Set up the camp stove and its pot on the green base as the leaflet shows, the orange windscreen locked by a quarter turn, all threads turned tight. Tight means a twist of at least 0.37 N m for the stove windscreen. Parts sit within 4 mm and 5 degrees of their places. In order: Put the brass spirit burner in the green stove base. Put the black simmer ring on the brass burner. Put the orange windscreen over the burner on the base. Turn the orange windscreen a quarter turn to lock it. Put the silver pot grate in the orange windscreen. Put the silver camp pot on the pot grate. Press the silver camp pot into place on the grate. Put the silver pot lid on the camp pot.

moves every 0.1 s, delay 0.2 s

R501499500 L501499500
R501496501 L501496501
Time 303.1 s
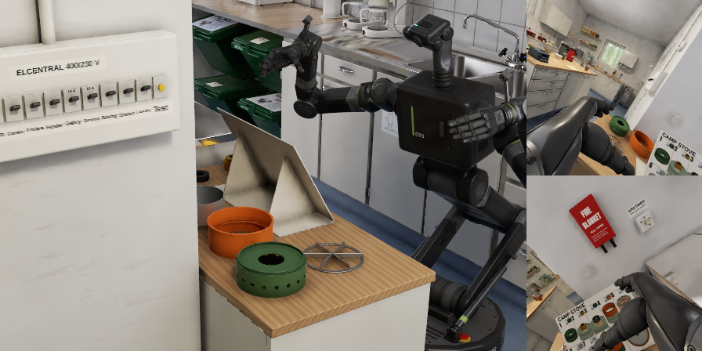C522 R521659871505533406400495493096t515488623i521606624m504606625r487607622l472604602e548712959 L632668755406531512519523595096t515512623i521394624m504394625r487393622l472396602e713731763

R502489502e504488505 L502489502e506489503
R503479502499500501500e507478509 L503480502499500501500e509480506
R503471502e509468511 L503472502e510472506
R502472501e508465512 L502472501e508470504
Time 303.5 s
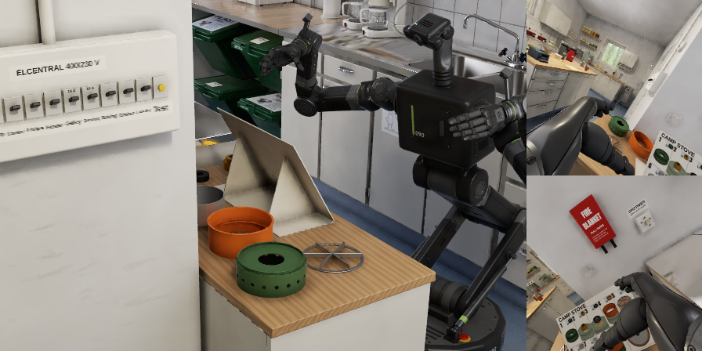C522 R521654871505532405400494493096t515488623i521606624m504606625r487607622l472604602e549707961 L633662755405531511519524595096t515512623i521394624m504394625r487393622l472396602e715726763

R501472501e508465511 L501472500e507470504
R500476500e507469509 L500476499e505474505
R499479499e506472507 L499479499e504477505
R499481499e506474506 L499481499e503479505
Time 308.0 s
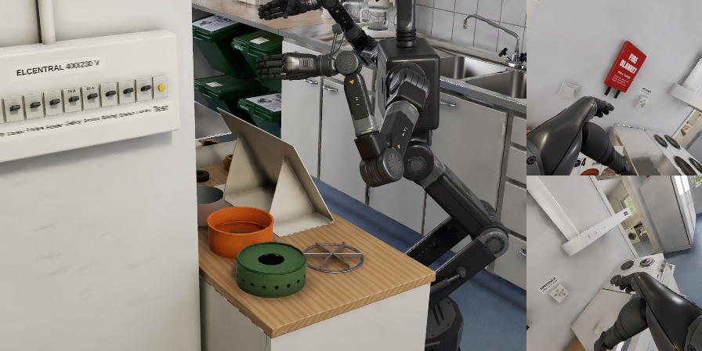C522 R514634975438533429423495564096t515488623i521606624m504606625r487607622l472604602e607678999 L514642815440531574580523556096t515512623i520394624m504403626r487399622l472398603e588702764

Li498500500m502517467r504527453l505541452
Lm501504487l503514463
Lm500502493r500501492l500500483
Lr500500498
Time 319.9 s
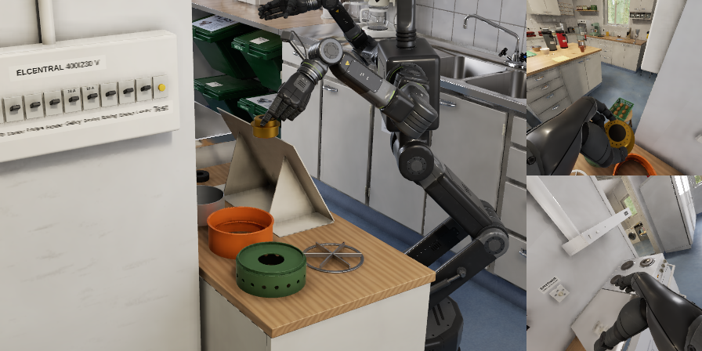C522 R514633975438533429423495564096t515488623i521606624m504606625r487607622l472604602e607678999 L508652712439579509514500599032t514487624i515424625m506455563r490457556l478458551e604660749

L507525451500494500500
L505538461499494500500
L504548473499494500500
L502555484499494500500
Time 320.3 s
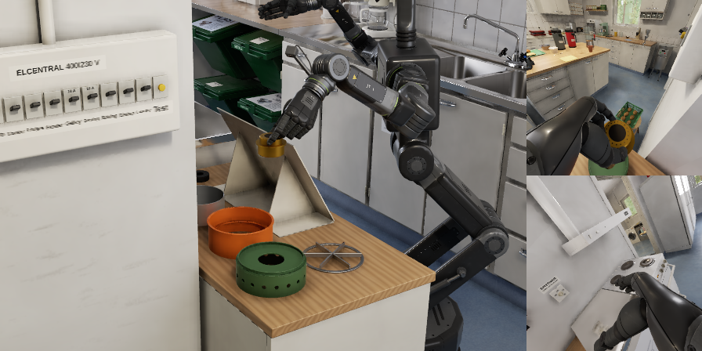C522 R514633975438533429423495564096t515488623i521606624m504606625r487607622l472604602e607678999 L511661692438579504507500600032t514487624i515424625m506455563r490457556l478458551e604661749

L501558493500494500500
L500559499500495500500
L500559502500496500500
L500559503500496500500
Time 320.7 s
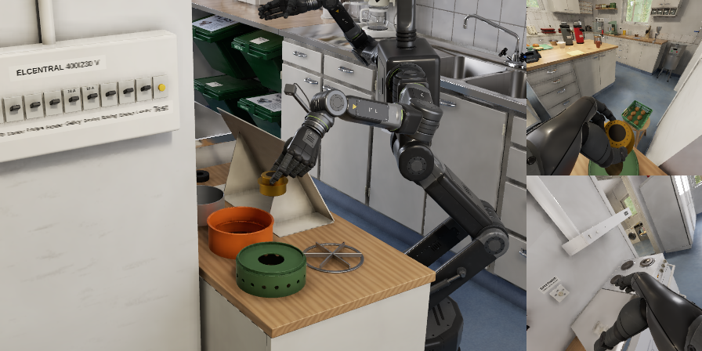C522 R514633975438533429423495564096t515488623i521606624m504606625r487607622l472604602e607678999 L512687687438579499498500600032t514487624i515424625m506455563r490457556l478458551e610663749

L500558502500496500500
L500556501500496500500
L499549501500497500500
L499537502500497500500
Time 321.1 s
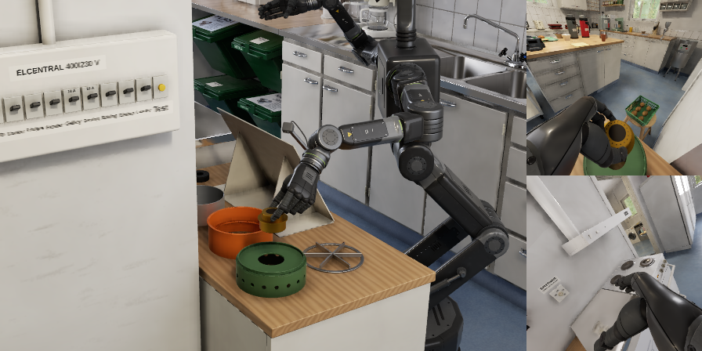C522 R514633975438533429423495564096t515488623i521606624m504606625r487607622l472604602e607678999 L512708687438578496494501600032t514487624i515424625m506455563r490457556l478458551e611664749

L500524501t503484498
L501512501
L500504501
hold
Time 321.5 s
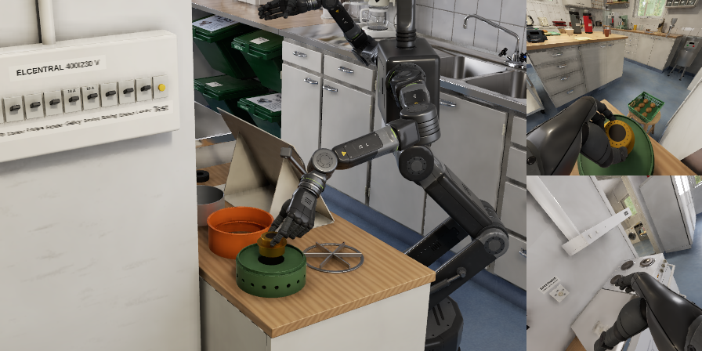C522 R514633975438533429423495564096t515488623i521606624m504606625r487607622l472604602e607678999 L512720687438578494491500600032t515487624i515424625m506455563r490457556l478458551e609666749

L500499501
hold
hold
hold
Lt500484498
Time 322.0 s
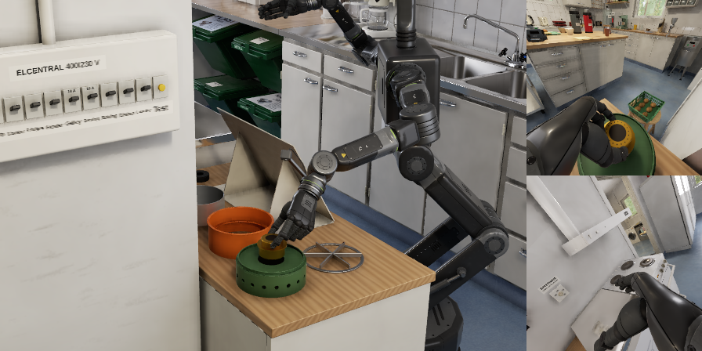C522 R514633975438533429423495564096t515488623i521606624m504606625r487607622l472604602e607678999 L512720687438578494491500600032t515487624i515424625m506455563r490457556l478458551e609666749

L499498502
L498498503
hold
hold
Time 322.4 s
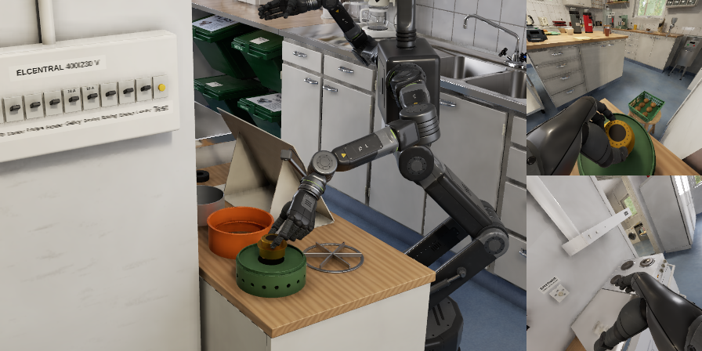C522 R514633975438533429423495564096t515488623i521606624m504606625r487607622l472604602e607678999 L512720688438578494491500600032t515487624i515424625m506455563r490457556l478458551e609666749

hold
L500499500
L500502500
L500504500
L500505501
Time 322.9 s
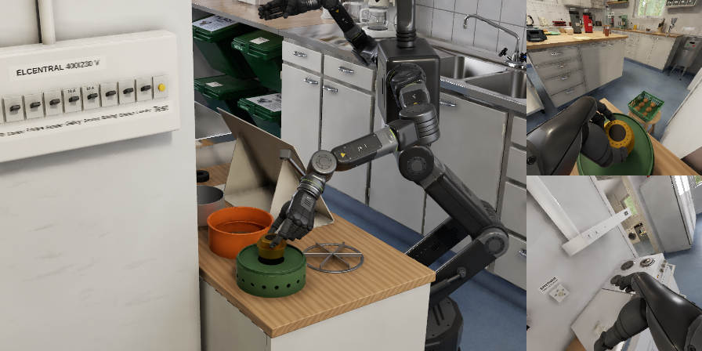C522 R514633975438533429423495564096t515488623i521606624m504606625r487607622l472604602e607678999 L512720688438578494491500600032t514487624i515424625m506455563r490457556l478458551e608666749

L499505501
L499505501500500501500
L500505500
L500504500
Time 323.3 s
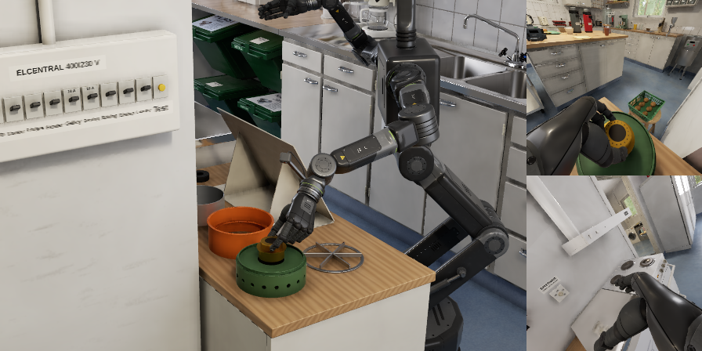C522 R514633975438533429423495564096t515488623i521606624m504606625r487607622l472604602e607678999 L511723688438578494491500600032t514487624i515424625m506455563r490457556l478458551e607666749

L500504501
L500505501
L500505501
L500505501
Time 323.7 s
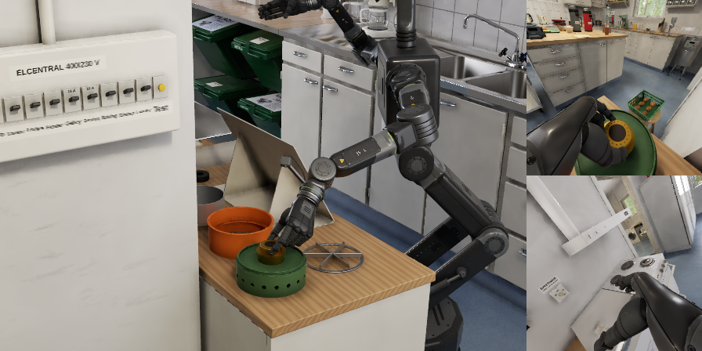C522 R514633975438533429423495564096t515488623i521606624m504606625r487607622l472604602e607678999 L511725687437578494491500600032t514487624i515424625m506455563r490457556l478458551e607667749

L500504501
L500505501
L499505501
L500505501
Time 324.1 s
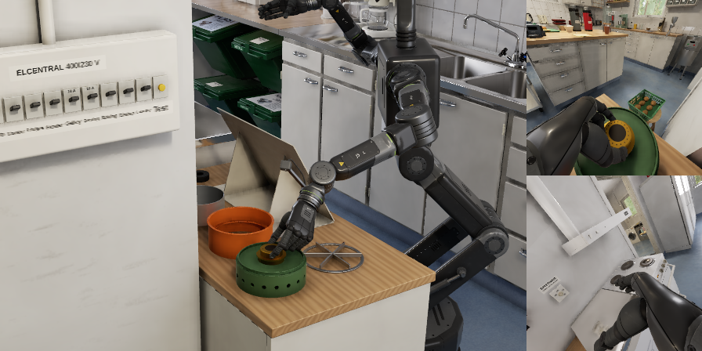C522 R514633975438533429423495564096t515488623i521606624m504606625r487607622l472604602e607678999 L511727687437578494491500600032t514487624i515424625m506455563r490457556l478458551e606667749

L500505501
L500505501
L500504501
L500498501
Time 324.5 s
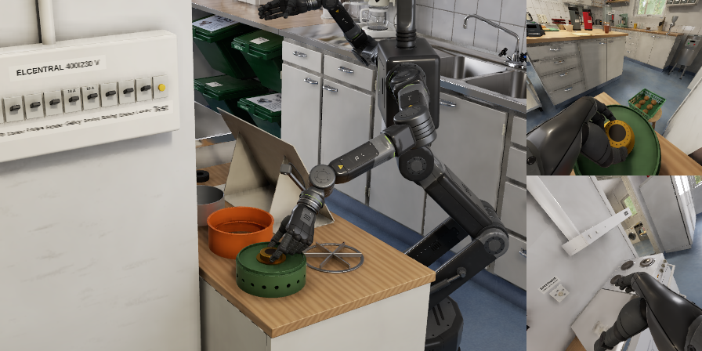C522 R514633975438533429423495564096t515488623i521606624m504606625r487607622l472604602e607678999 L511730688437578494491500600032t515487624i515424625m506455563r490457556l478458551e606668749

hold
L499498500
hold
hold
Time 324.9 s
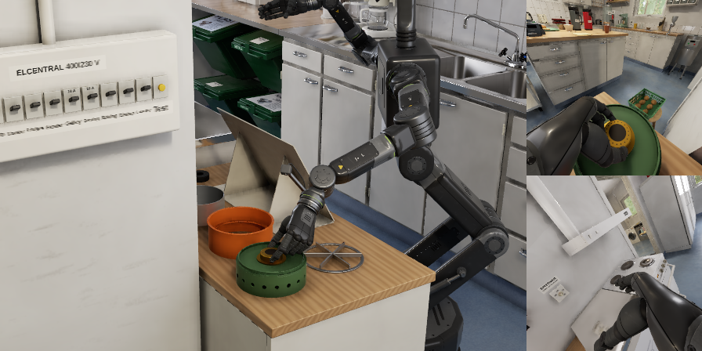C522 R514634975438533429423495564096t515488623i521606624m504606625r487607622l472604602e607678999 L511730688437578494491500600032t515487624i515424625m506455563r490457556l478458551e606668749

hold
L499500501t501490499i501510499
Lt500498500i500502500
Lt500501500i500499500
L500499500t500501500i500499500
Lt500502500i500499500
Lt500502500i500498500
Lt500506500i500493500m500501503r500501502l500501501
Lt500504500m500500506r500502505l501503503
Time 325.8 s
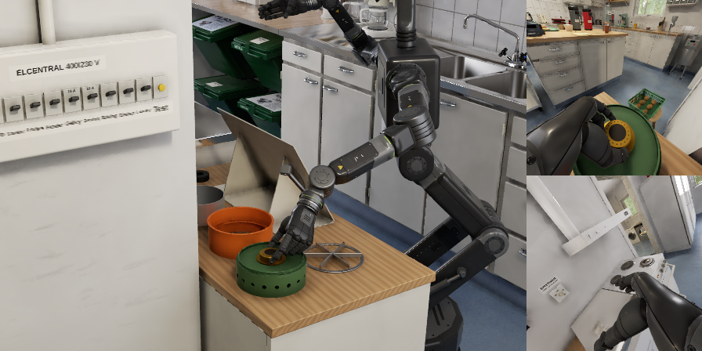C522 R514633975438533429423495564096t515488623i521606624m504606625r487607622l472604602e607678999 L511730687437578494491500600036t515489624i515421625m506455563r490457556l478458551e605668749

Lt500501500m500500506r500501504l501502505
L500493501t500502500i500496500m500500506r500502506l500501503
L500483501t500504500i500495500m500501505r500501505l500500502
L499469501500502500500r500501504l500500502
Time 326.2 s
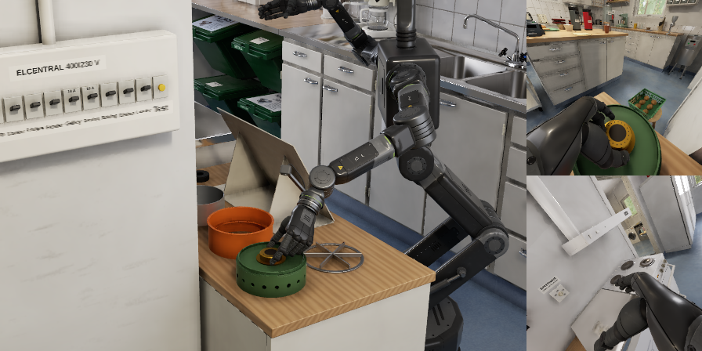C522 R514633975438533429423495564096t515488623i521606624m504606625r487607622l472604602e607678999 L511730687437578494491500600043t515493624i515415626m506456569r490458560l479461555e606668749

L499456501500507499500m500500502
L500447500500510499500r500500501l500500502
L501441500500512499500r500500501
L504441504500513499500l501500502
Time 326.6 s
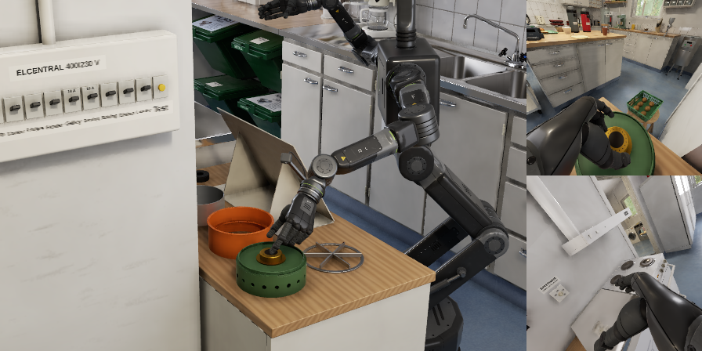C522 R514633975438533429423495564096t515488623i521606624m504606625r487607622l472604602e607678999 L511714687438578499498500600049t515497624i515410626m506456574r490460565l478461557e610665749

L508442509499513498500
L513445514499513498500
L517448519500513499500
L521450522500512499500
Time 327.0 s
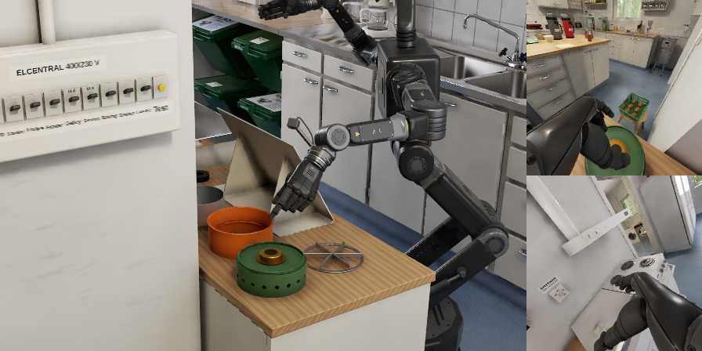C522 R514633975438533429423495564096t515488623i521606624m504606625r487607622l472604602e607678999 L514694690440580508513501599049t515497624i515410626m506456574r490460566l479461559e616662749

L522450524500512499500e519499501
L521451525500513499500
L520452527500513499500
L516456532500513498500
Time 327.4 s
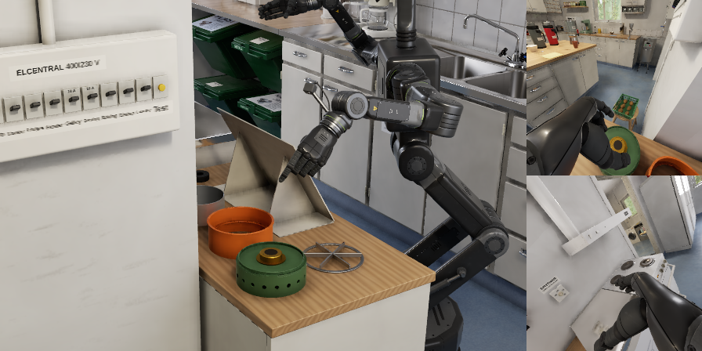C522 R514633975438533429423495564096t515488623i521606624m504606625r487607622l472604602e607678999 L522674699443580517530501595049t515497624i515410626m506456574r490460566l479461559e624661749

L509460540500513498500
L499469547499510498500
L489480552
L481491555500500499500
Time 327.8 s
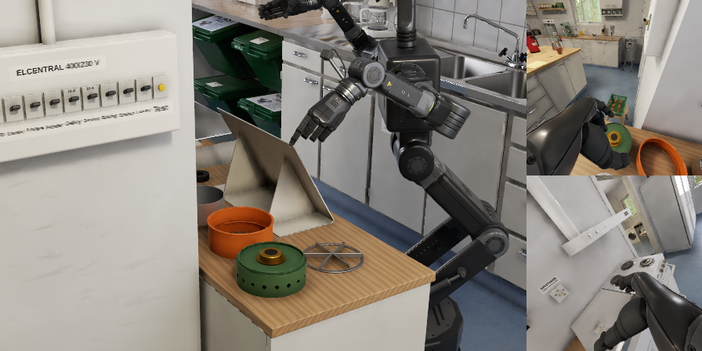C522 R514633975438533429423495564096t515488623i521606624m504606625r487607622l472604602e607678999 L528657713448581526546501589049t515497624i515410626m506456574r490460566l479461559e626660749

L475500554
L472504553500499499500
L472506552500499499500
L472507553500499499500
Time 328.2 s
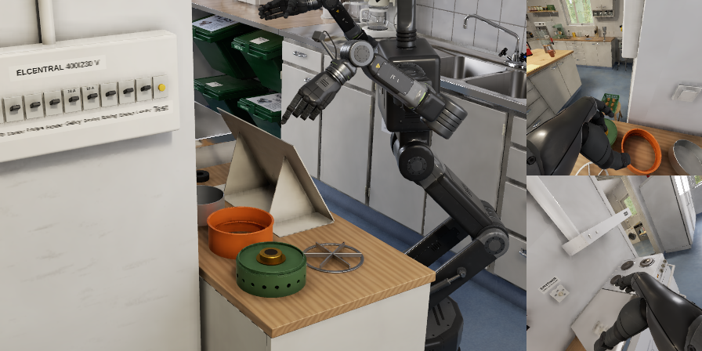C522 R514633975438533429423495564096t515488623i521606624m504606625r487607622l472604602e607678999 L521654734449582526547501588049t515497624i515410626m506456574r490460566l479461559e621660749

L472507552500499499500
L471506553500499499500
L472506552500499499500
L472507552500499499500e455502507
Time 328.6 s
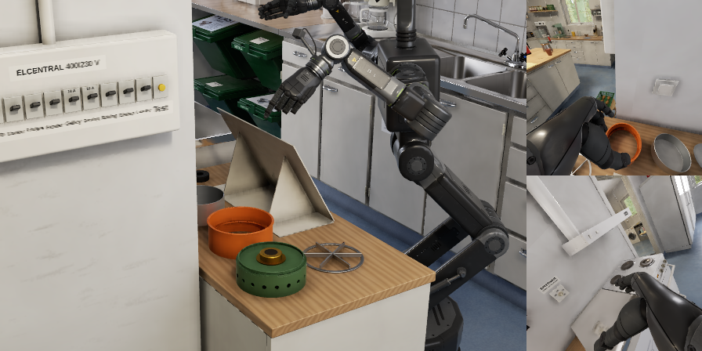C522 R514633975438533429423495564096t515488623i521606624m504606625r487607622l472604602e607678999 L509657757450583525545500589049t515497624i515410626m506456574r490460566l479461559e607662749

L472507552
L472506553500499500500
L473507553500499499500
L473507552499499499500
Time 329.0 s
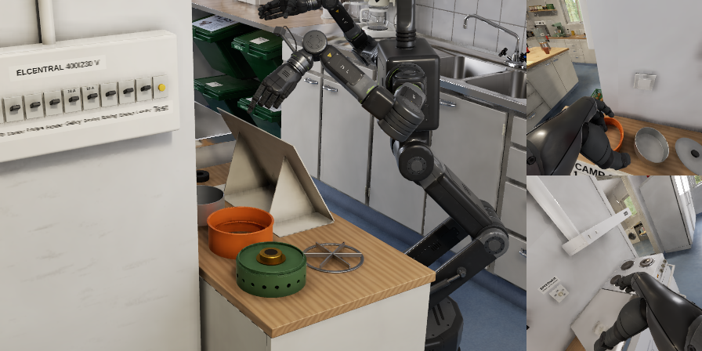C522 R514634975438533429423495564096t515488623i521606624m504606625r487607622l472604602e607678999 L499660775450583524544500590049t515497624i515410626m506456574r490460566l479461559e589663753

L473506551499498499500
L472506552
L473507552500499499500e456498532
L473507552500499499500e459497534
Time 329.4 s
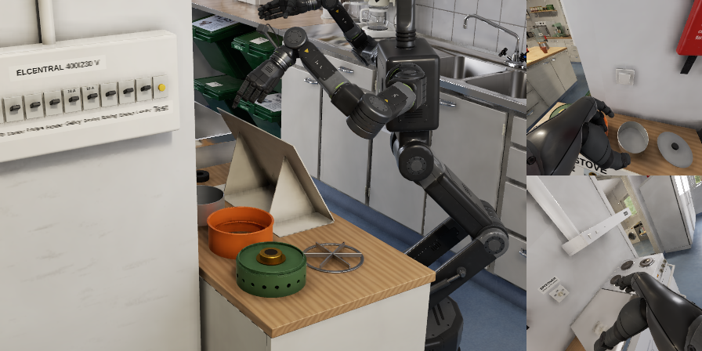C522 R514634975438533429423495564096t515488623i521606624m504606625r487607622l472604602e607678999 L488663796451584522542500591049t515497624i515410626m506456574r490460566l479461559e569664763

L474506551e461496538
L474506550500499500500e464497540
L474506551500499500500e466497543
L474507551500498500500e469497545
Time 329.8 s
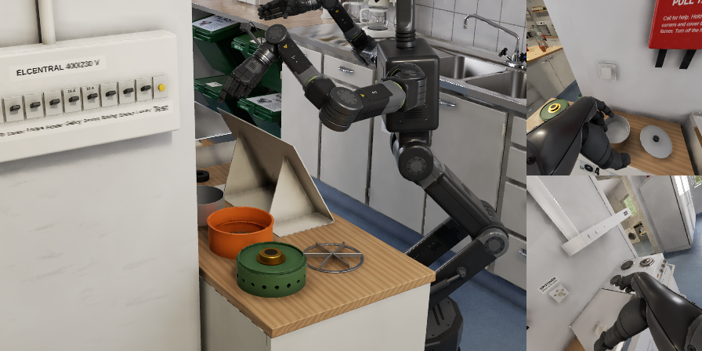C522 R514634976438533429423495564096t515488623i521606624m504606625r487607622l472604602e607678999 L476666816452585521541500591049t515497624i515410626m506456574r490460566l479461559e553662778

L474506551e471496548
L474505551499499500500e475495550
L474506550499499500500e478495552
L474508550500499500500e482495553
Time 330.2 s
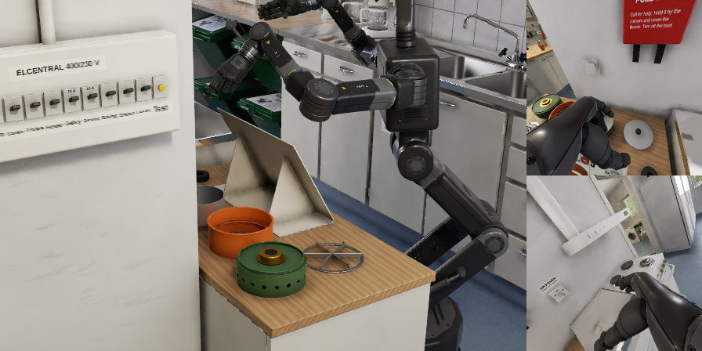C522 R513634976438533429423495564096t515488623i521606624m504606625r487607622l472604602e607678999 L464669840452586520538500592049t515497624i515410626m506456574r490460566l479461559e541661797

L476513548500498500500e485497554
L480523543500497500500e490503548
L485536535500495499500
L492547521500492499500
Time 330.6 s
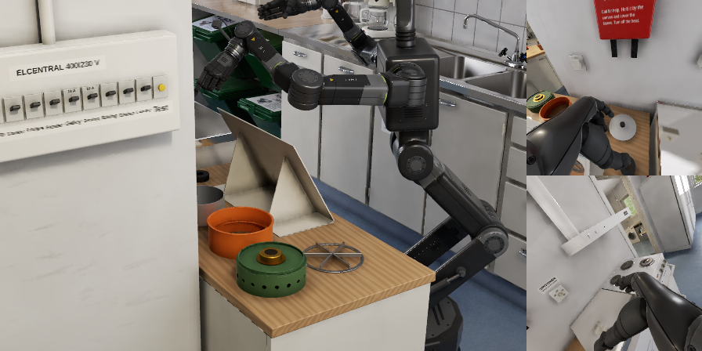C522 R513634976438533429423495564096t515488623i521606624m504606625r487607622l472604602e607678999 L455673857453586518536500593049t515497624i515410626m506456574r490460566l479461559e535660818

L500554507500491498500
L506556496500491499500
L510555490500491499500e502529497
L511556488500491499500e503528496
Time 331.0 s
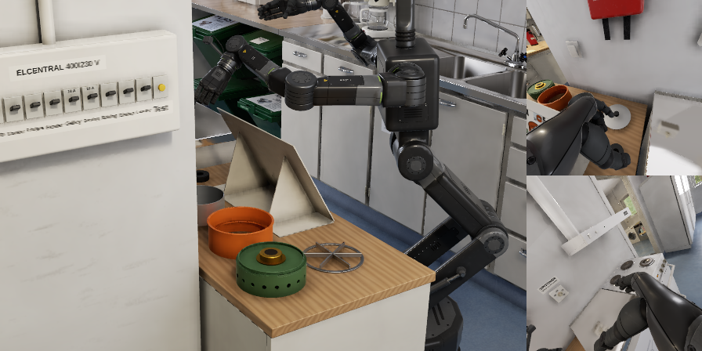C522 R513634976438533428423495564096t515488623i521606624m504606625r487607622l472604602e607678999 L452693865453587513526500596049t515497624i515410626m506456574r490460566l479461559e534670826

L511556487500491498500
L510555489500492498500
L507553491500492498500
L503545494500493499500
